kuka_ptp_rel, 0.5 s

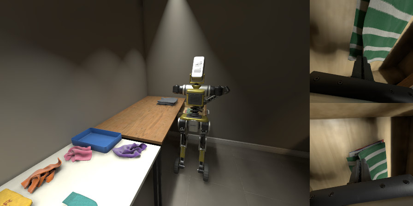R joints 84 25 -128 112 -118 24 96, 310 7 738, -3 52 -85, -5 85 52, 3. L joints 74 -16 -118 32 -106 77 59, 551 23 739, 23 43 -87, -5 90 43, 3. Torso joints 372. Base. Camera -1456 -61 1430, 90 34 -29, 34 -94 -3

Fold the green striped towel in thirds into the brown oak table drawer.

R: PTP_REL {A1 -0.35, A2 0.45, A3 0.03, A4 0.10, A5 -0.46, A6 -0.43, A7 -0.10}
R: GRIP(16.9)
L: GRIP(16.9)
